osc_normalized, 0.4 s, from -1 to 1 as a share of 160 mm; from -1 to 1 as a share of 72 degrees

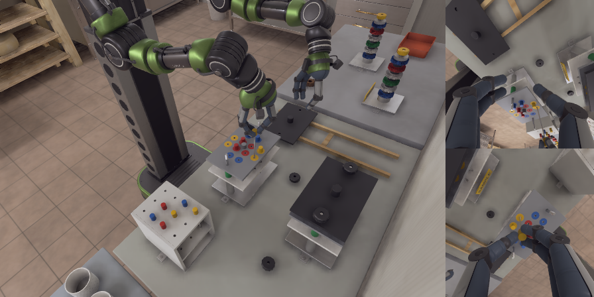R 633 -124 276, -3 -3 -100, -72 -70 4, 2, tips 0 -10 145, 12 10 146, -12 9 146. L 667 85 254, -9 -20 -98, 81 -58 4, 43, tips 0 31 145, 12 -29 147, -12 -29 146. Base. Camera 952 -577 800, -49 48 -73, 77 64 -9

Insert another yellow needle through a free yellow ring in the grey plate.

[-0.007, 0.004, -0.309, 0.001, -0.005, 0.000, 1.00, 0.000, 0.000, 0.000, 0.000, -0.006, -0.005, 0.000, 0.000, 0.000, 0.000, 0.000, 0.000, 0.000, 0.000, 0.000, 0.31, 0.000, 0.000, 0.000, 0.000, 0.000, 0.000, 0.000, 0.000, 0.000, 0.000, 0.000, 0.000]
